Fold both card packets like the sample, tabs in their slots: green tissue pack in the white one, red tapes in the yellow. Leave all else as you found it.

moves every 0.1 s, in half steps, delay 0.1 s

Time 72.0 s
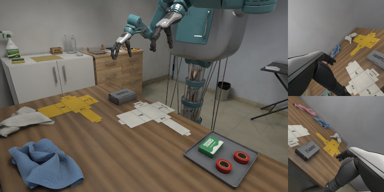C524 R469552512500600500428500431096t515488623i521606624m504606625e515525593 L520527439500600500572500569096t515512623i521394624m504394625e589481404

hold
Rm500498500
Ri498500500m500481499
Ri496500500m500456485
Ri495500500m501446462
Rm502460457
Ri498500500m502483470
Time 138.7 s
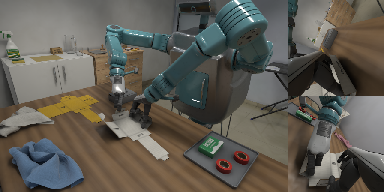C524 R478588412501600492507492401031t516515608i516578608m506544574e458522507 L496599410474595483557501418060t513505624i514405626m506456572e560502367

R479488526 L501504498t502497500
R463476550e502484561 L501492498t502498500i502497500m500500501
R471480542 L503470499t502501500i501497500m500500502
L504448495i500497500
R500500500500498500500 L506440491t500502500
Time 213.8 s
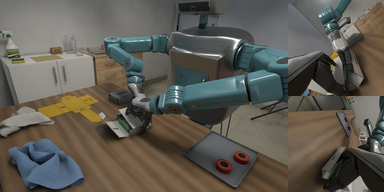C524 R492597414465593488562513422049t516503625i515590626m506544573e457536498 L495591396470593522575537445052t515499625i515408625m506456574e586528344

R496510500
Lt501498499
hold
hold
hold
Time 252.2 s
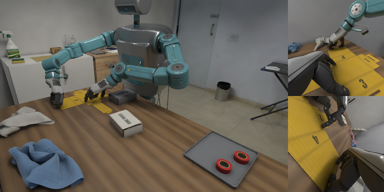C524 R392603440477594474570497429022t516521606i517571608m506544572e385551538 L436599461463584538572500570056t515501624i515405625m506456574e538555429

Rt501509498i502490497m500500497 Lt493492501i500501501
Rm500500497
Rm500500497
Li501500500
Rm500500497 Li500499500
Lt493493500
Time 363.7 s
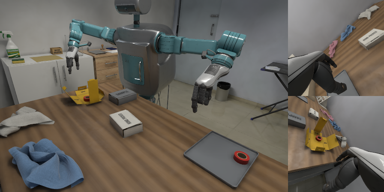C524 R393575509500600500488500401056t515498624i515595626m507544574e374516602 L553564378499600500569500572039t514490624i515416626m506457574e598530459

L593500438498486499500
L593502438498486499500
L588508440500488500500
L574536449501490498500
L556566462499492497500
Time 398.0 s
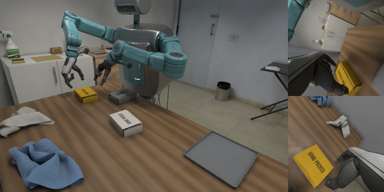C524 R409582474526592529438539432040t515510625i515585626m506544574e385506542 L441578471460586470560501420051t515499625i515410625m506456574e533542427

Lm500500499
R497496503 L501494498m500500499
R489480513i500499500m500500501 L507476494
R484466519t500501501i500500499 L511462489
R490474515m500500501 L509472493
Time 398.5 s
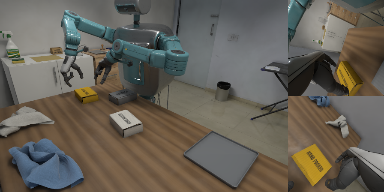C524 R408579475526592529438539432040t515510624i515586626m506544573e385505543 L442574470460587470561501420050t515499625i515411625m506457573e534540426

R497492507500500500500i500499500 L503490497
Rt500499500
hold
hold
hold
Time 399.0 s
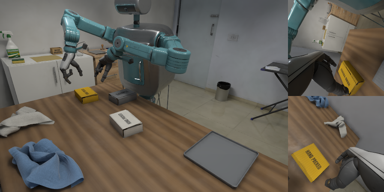C524 R407577477526592529438539432039t515510625i515585625m506544574e384504546 L442572469460587470561501420050t515499625i515411625m506457572e535538426

hold
hold
hold
hold
hold
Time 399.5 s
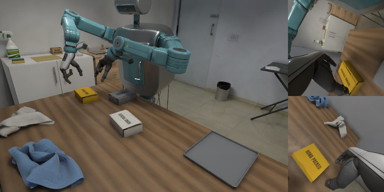C524 R407577476526592529438539432040t515509625i515585625m506544574e384504546 L442572469460587470561501420050t515499625i515411625m506457572e535538426

done
